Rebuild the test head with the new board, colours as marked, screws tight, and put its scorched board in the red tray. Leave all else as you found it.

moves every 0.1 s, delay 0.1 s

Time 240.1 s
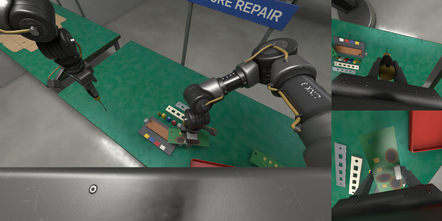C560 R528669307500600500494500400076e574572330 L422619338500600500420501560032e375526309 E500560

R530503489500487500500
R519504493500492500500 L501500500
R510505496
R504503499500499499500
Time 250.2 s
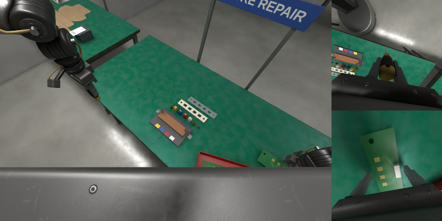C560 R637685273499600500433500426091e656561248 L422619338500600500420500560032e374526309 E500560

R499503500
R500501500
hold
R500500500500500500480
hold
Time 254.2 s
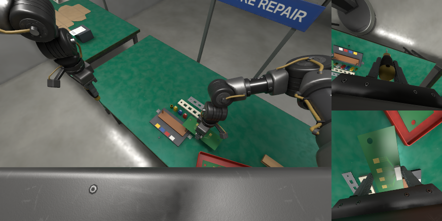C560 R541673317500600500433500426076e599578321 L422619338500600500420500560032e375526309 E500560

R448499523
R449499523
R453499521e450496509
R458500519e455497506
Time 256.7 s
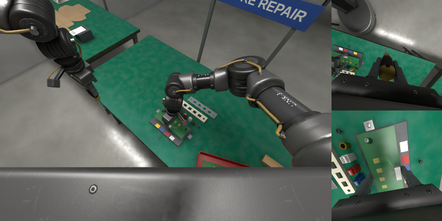C560 R506681333500600500433500426076e560584327 L422619338500600500420500560032e375526309 E500560

R500506500
R500506499
R500506499
R500505500
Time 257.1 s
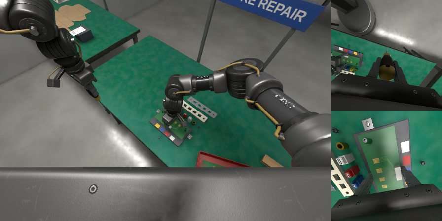C560 R506684332500600500433500426076e559585326 L422619338500600500420500560032e375526309 E500560

hold
R500500500
hold
hold
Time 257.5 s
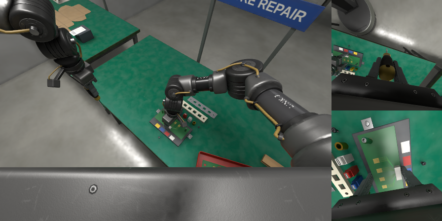C560 R506684333500600500433500426076e559586326 L422619338500600500420500560032e375526309 E500560

hold
hold
R500500500500500500515
hold
hold
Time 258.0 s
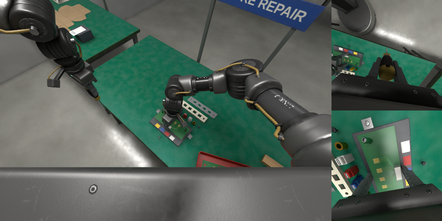C560 R506684333500600500433500426089e559586326 L422619338500600500420500560032e375526309 E500560

hold
hold
R501495499
R501488499
R502479502500500500497
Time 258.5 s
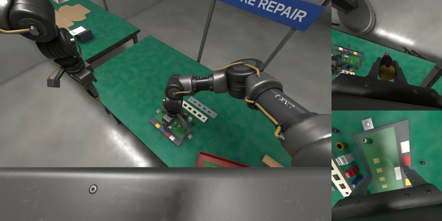C560 R506683333500600500433500426091e559585326 L422619338500600500420500560032e375526309 E500560

R505472504500500500488
R516476512
R531488522500500500478
R541497530
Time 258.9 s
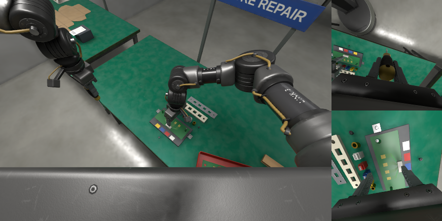C560 R511673336500600500433500426072e564579328 L423619338500600500420501560032e375526309 E500560

R544500533500500500490e531489500
R543500532
R542500532501500500496
R536505526
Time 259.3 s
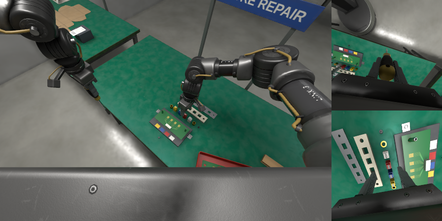C560 R528674349500600500433500426055e576576328 L422619338500600500420500560032e374526309 E500560

R526511519
R514518511
R506522505
R500520500500500500500
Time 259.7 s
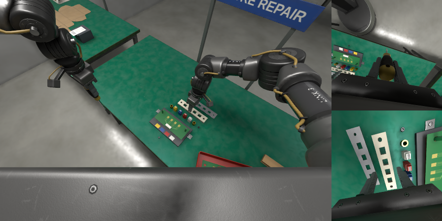C560 R538679356500600500433500426055e581577327 L422619338500600500420500560032e374526309 E500560

R499513499
R500507499
hold
hold
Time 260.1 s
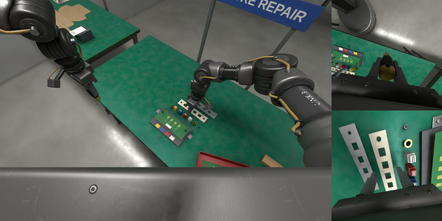C560 R538684356500600500433500426055e579581326 L422619338500600500420500560032e375526309 E500560

hold
R500506500
R500511500500501500500
R500512500
R499508500
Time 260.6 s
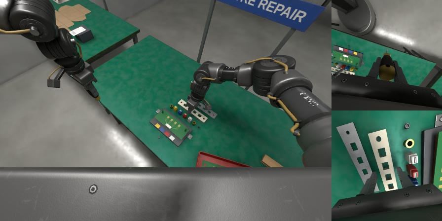C560 R538686356500600500432500426055e579583326 L422619338500600500420500560032e375526309 E500560

R500504500
R500502500
hold
R500500499500500500479
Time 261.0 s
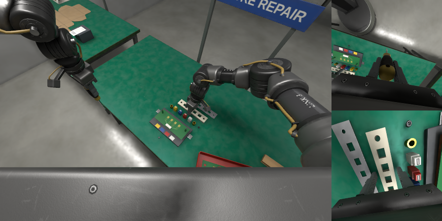C560 R538689356500600500432500427055e578584325 L422619338500600500420500560032e375526309 E500560

hold
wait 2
R500500500
hold
hold
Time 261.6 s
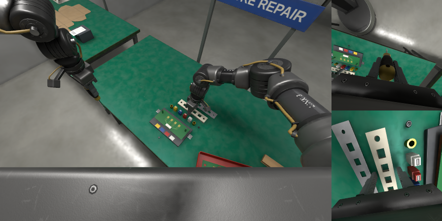C560 R538689356500600500432500427050e578584325 L422619338500600500420500560032e375526309 E500560

hold
hold
R500500500500500500492
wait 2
R500491500
R500481500e505485505
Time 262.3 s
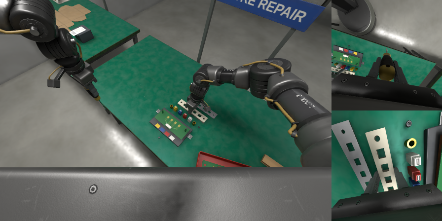C560 R538689356500600500432500427040e577584325 L422619338500600500420500560032e375526309 E500560

R499469499
R496462496
R487465491
R478473484
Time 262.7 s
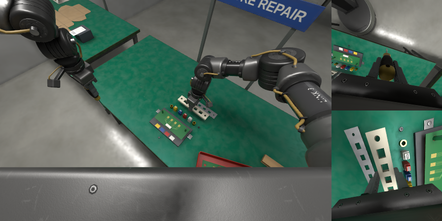C560 R537676355500600501432500427040e581577327 L422619338500600499420501560032e374526309 E500560

R465486475
R457495470
R455500468e468506503
R460500471e469505502
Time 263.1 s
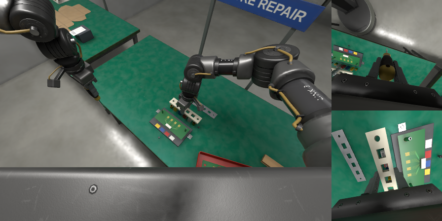C560 R522671345500600500432500427040e576575329 L422619338500600499420500560032e374526309 E500560

R468500477e474504501
R477502483
R487504490
R494506495
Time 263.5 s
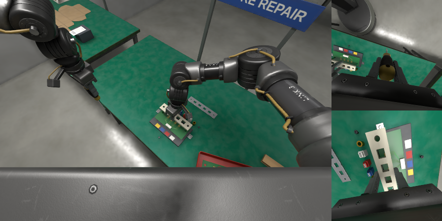C560 R510671337500600500432500427040e565577329 L422618338500600500420500560032e375526309 E500560

hold
hold
hold
R500500500
R500502500
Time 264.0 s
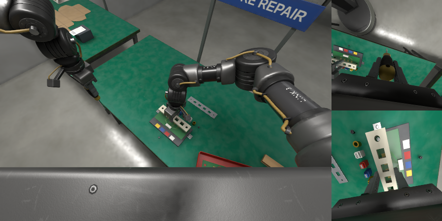C560 R509672336500600500432500427040e563578329 L422618338500600500420500560032e375526309 E500560

R500505500
R500506500
R500506499
R500505499
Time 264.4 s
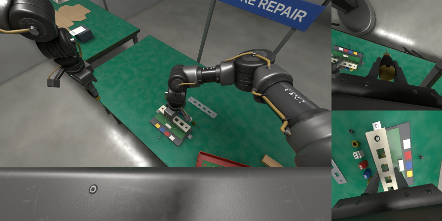C560 R509674336500600500432500427040e563579328 L422618338500600500420500560032e375526309 E500560

R500505500
R500505500
R501506500
R501506500500499500500
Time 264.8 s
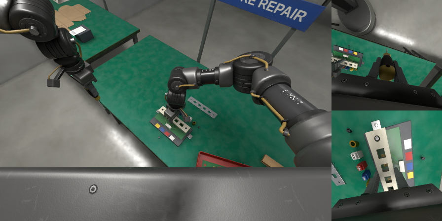C560 R509677336500600500432500427040e563581328 L422619338500600500420500560032e375526309 E500560

R500505500
R500505499
R500506499
R500506500
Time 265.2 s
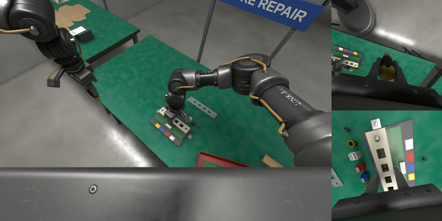C560 R509679336500600500433500426040e562582327 L422618338500600500420500560032e375526309 E500560

R500505500
R500505500
R500504500
hold
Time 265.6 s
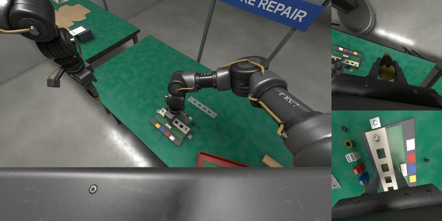C560 R509682336500600500433500426040e562584327 L422618338500600500420500560032e375526309 E500560

hold
R500500500
hold
hold
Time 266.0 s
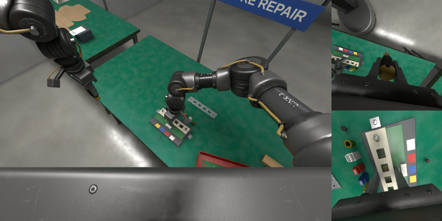C560 R509682336500600500433500426040e562584327 L422619338500600500420500560032e375526309 E500560

hold
hold
R500500500500500500514
hold
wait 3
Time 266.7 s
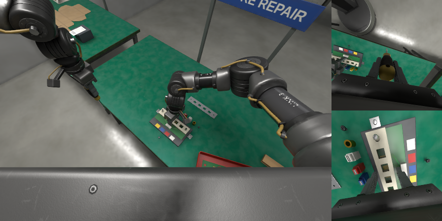C560 R509682336500600500433500426054e562584327 L422618338500600500420500560032e375526309 E500560

hold
R500496500
R500490500
R502485508500500500492
R505484521
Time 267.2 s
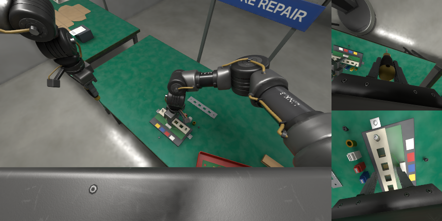C560 R509679336500600500433500426054e562583327 L422618338500600500420500560032e375526309 E500560

R507488534500501499483
R507493541
R506497538500500500494
R505499530500500500500
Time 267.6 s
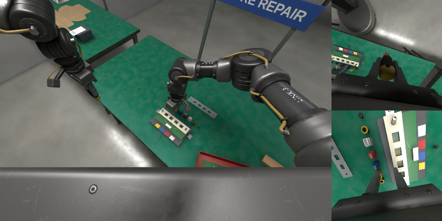C560 R511675350501600500432500427031e561578329 L422618338500600500420500560032e374526309 E500560

R504501520
R502504511
R501505503
hold
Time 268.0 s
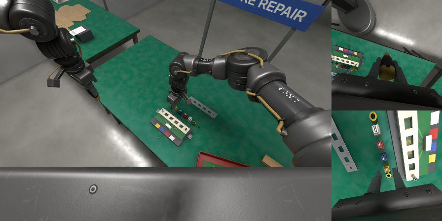C560 R513676357501600500432500427031e557578329 L422618338500600500420500560032e375526309 E500560

R501501500
hold
R500500500
R500501500
R500507500500499500500
R500513500
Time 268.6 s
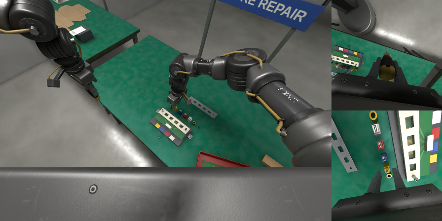C560 R513676358501600500432500427031e557578328 L422618338500600500420500560032e375526309 E500560

R499517500
R499517500
R500513500
R501508500
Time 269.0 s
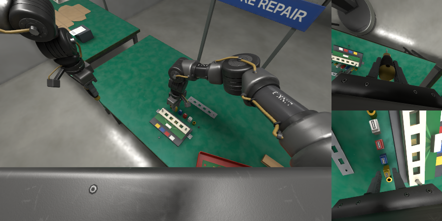C560 R512683358501600500433500426031e554582327 L422618338500600500420500560032e375526309 E500560

R501503500
R500501500
hold
R500500500500500500479
hold
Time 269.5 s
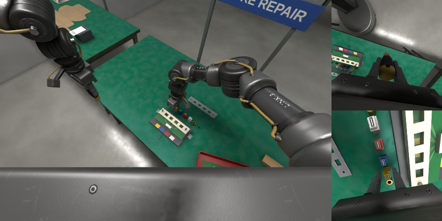C560 R513685358501600500433500426031e553584326 L422618338500600500420500560032e375526309 E500560

hold
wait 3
R500500500500500500494
R500500500500500500504
hold
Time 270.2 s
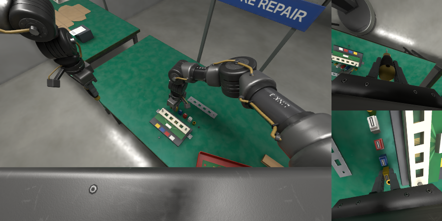C560 R513685358501600500433500426015e553584326 L422618338500600500420500560032e375526309 E500560

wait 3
R500491499e504491503
R499481499
R496472496
R490470490
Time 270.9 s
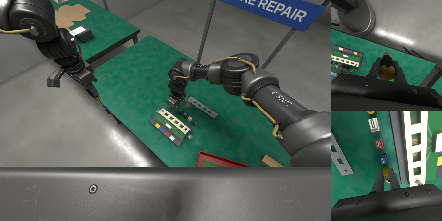C560 R512681358501600500433501426015e555581327 L422619338500600499420501560032e375526309 E500560

R481477481
R473488474
R473498474500500500500
R477501479
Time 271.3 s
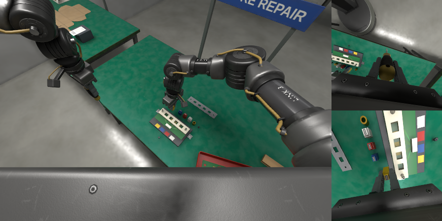C560 R505672351501600500433501426015e554577329 L422619338500600500420500560032e374526309 E500560

R487504487
R494506494
R500505498
hold
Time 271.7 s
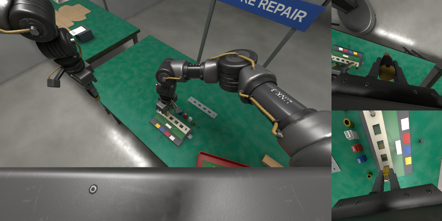C560 R499674345501600500433501426015e550579328 L422619338500600500420501560032e375526309 E500560

hold
hold
R500501500
R500504500
R500505500
